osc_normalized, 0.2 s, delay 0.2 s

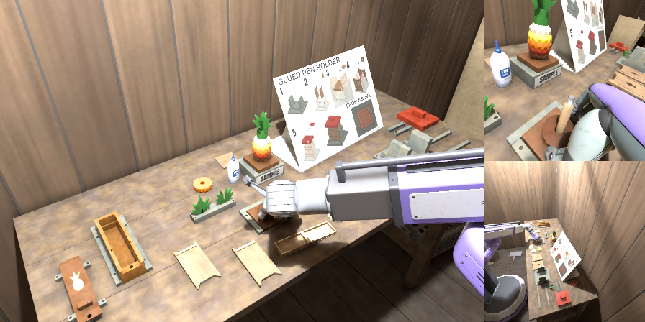R 481 429 33, 33 26 -91, 59 -81 -1, 24, tips 16 15 122, 16 75 123, 7 33 70, -8 29 64, -17 31 57. Base. Camera -182 705 756, 75 -23 -62, -29 -96 -1

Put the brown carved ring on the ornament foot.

[0.000, 0.000, 0.000, 0.000, 0.000, 0.000, 0.45, 0.000, -0.022, 0.003, 0.000, 0.019, 0.003, 0.000, 0.000, 0.000, -0.001, -0.003, 0.009, 0.000, 0.000, 0.000, 0.000, 0.000, 0.000]
